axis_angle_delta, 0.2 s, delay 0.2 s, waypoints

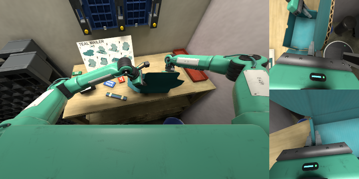R 546 -271 49, -59 -1 -81, -2 100 0, 10. L 482 -71 168, 10 -56 -82, -99 -2 -10, 2. Base. Head 0 57. Camera 122 0 658, 54 0 -84, 0 -100 0

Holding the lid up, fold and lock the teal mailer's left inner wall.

right position: -0.2 -0.1 -2.9; rotation: 0.96 0.28 0.03 1.1; gripper: 0.8
left position: 0.2 -0.1 0.0; rotation: -0.89 0.23 0.40 0.5; gripper: 0.0
base: 0.0 0.0 0.0
head: -0.6 -0.2
